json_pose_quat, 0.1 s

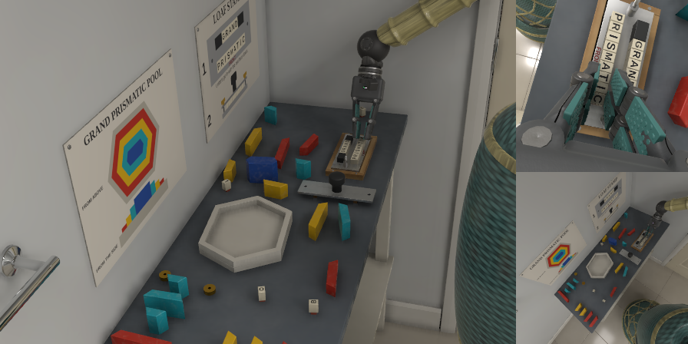R 677 -317 905, -20 46 -87, 91 42 1, 17. Base. Camera -259 1017 1791, 60 -60 -52, -73 -68 -5
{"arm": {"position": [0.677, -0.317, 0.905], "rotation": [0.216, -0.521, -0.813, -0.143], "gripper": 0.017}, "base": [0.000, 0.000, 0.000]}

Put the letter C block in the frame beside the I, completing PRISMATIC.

{"arm": {"position": [0.677, -0.318, 0.905], "gripper": 0.027}}
